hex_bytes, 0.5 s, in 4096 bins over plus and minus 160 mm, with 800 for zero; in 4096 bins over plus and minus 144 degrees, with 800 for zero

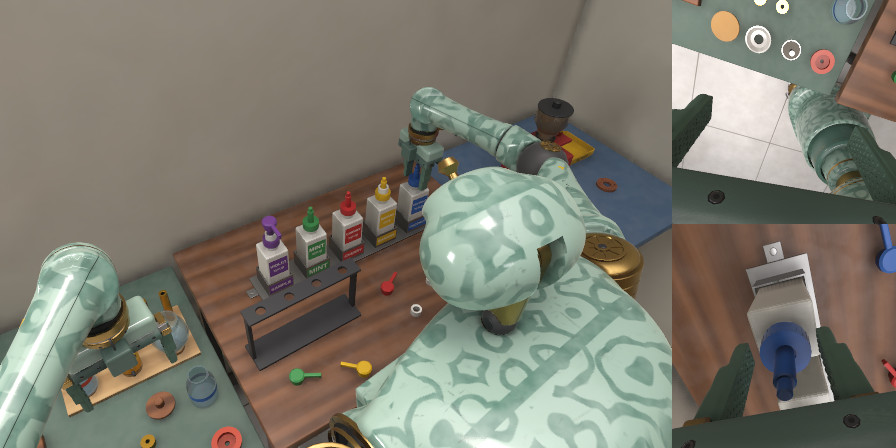R 211 834 998, 0 100 0, 51 0 -86, 51. L -274 664 361, 0 100 0, 79 0 61, 110. Base. Camera 993, 1 71 71, 100 -2 0

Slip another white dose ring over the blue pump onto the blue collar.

89384550F800800800884800800800800800800000800800800
